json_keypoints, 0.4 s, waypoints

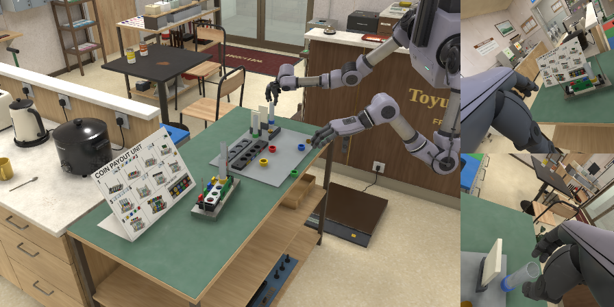R 600 -524 155, 0 0 -100, 46 -89 0, 42, tips 15 18 124, 23 75 126, 5 75 125, -11 40 66, -27 38 59. L 470 294 367, 34 -3 -94, -94 -3 -33, 96, tips 15 12 123, 26 -105 124, 5 -106 125, -16 -106 122, -40 -102 103. Base. Camera 782 1517 1116, 2 -84 -53, -100 -1 -3
{"right": {"points": [600.7, -524.3, 275.1, 586.1, -496.7, 155.2, 614.3, -551.7, 155.1], "thumb": [15.4, 18.1, 124.5], "index": [23.0, 74.8, 125.6], "middle": [5.0, 75.1, 125.0], "ring": [-11.3, 39.9, 65.9], "little": [-27.1, 37.7, 59.2]}, "left": {"points": [430.2, 297.6, 480.0, 415.8, 292.0, 347.6, 525.1, 295.1, 386.4], "thumb": [15.0, 12.0, 123.1], "index": [25.9, -105.4, 124.4], "middle": [5.0, -106.2, 125.3], "ring": [-16.1, -106.3, 121.7], "little": [-39.7, -102.0, 103.2]}, "base": [0.0, 0.0, 0.000]}

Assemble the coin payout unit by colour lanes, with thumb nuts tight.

{"right": {"points": [600.6, -524.5, 259.5, 586.2, -497.1, 139.5, 614.5, -552.2, 139.5], "thumb": [15.5, 18.1, 124.5], "index": [23.4, 75.8, 125.7], "middle": [5.0, 75.0, 125.0], "ring": [-11.4, 39.9, 66.0], "little": [-27.1, 37.6, 59.1]}, "left": {"points": [430.2, 297.6, 480.0, 415.8, 292.0, 347.6, 525.1, 295.0, 386.4]}, "base": [0.2, 0.2, 0.000]}
